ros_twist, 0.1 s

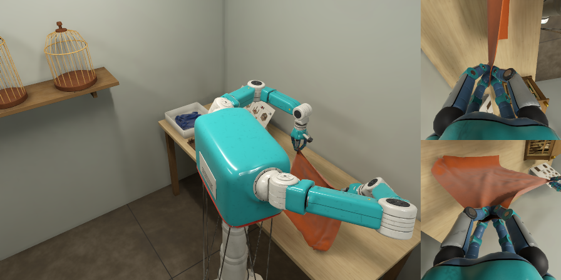R 417 -187 357, 1 64 -77, 70 54 47, 0, tips 0 -6 123, 6 0 125, 0 6 125, -8 0 125. L 418 176 350, 1 -3 -100, -71 -70 2, 0, tips 0 6 124, 8 0 124, 0 -7 124, -5 0 127. Base. Camera -420 -893 1353, 26 76 -59, 94 -34 -2

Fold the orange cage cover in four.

right_twist: {linear: {x: -0.045, y: 0.000, z: 0.068}, angular: {x: 0.00, y: 0.00, z: 0.00}}
right_gripper: {position: 0.000}
right_thumb: {thumb_x: 0.000, thumb_y: 0.000, thumb_z: 0.000}
right_index: {index_x: 0.000, index_y: 0.000, index_z: 0.000}
right_middle: {middle_x: 0.000, middle_y: 0.000, middle_z: 0.000}
right_ring: {ring_x: 0.000, ring_y: 0.000, ring_z: 0.000}
left_twist: {linear: {x: -0.026, y: -0.002, z: 0.023}, angular: {x: 0.00, y: 0.00, z: 0.00}}
left_gripper: {position: 0.000}
left_thumb: {thumb_x: 0.000, thumb_y: 0.000, thumb_z: 0.000}
left_index: {index_x: 0.000, index_y: 0.000, index_z: 0.000}
left_middle: {middle_x: 0.000, middle_y: 0.000, middle_z: 0.000}
left_ring: {ring_x: 0.000, ring_y: 0.000, ring_z: 0.000}
cmd_vel: {linear: {x: 0.000, y: 0.000}, angular: {z: 0.00}}
